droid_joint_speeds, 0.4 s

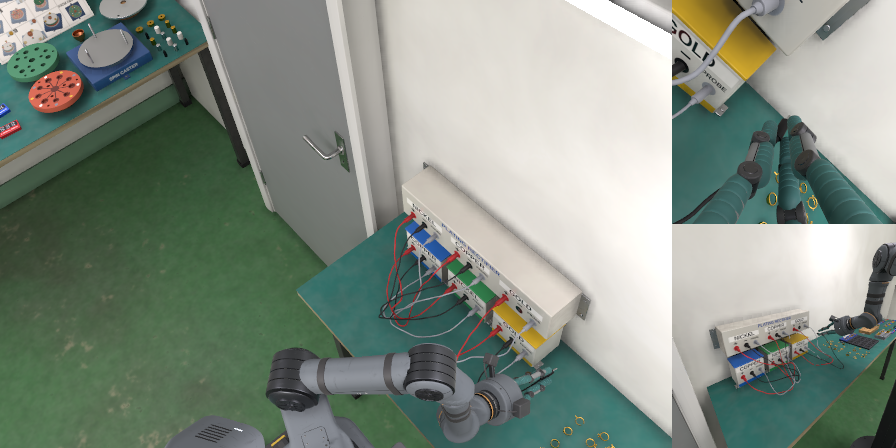R joints 19 117 65 112 -26 -69 112, -32 -537 941, -3 -88 -48, -2 -48 88, 15. Torso joints 845. Base. Camera -430 100 2564, 53 -27 -80, -60 -79 -14

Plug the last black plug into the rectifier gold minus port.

[-0.38, 0.04, -0.68, 0.58, 0.26, 0.11, 0.02, 1.00, 0.000, 0.000, 0.000, 0.000]
